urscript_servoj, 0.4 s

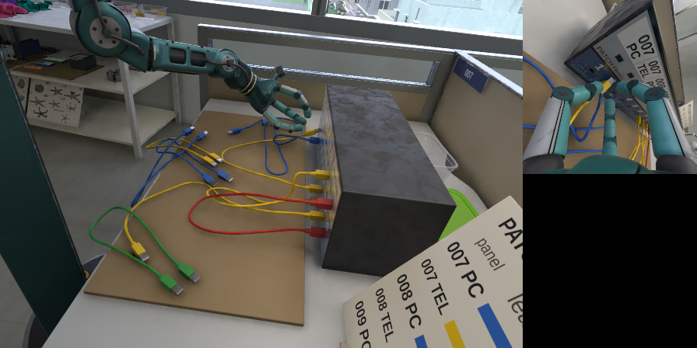R joints 3 -4 81 -20 -26 107, 500 -146 90, 50 -77 -39, -62 -64 46, 25, tips 0 -20 152, 18 10 152, -18 11 152. Torso joints 762. Base. Camera -55 -687 442, 52 64 -57, 81 -59 7
servoj([0.0479, -0.0643, 1.4136, -0.3430, -0.4467, 1.8668])
rq_move(212)
set_thumb([0.000, -0.020, 0.152])
set_index([0.018, 0.010, 0.152])
set_middle([-0.018, 0.011, 0.152])
set_torso([0.762])
set_base([0.000, 0.000, 0.0000])

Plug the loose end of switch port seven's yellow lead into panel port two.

servoj([0.0925, -0.0155, 1.2823, -0.3451, -0.3505, 1.8404])
set_thumb([0.000, -0.021, 0.152])
set_index([0.018, 0.011, 0.152])
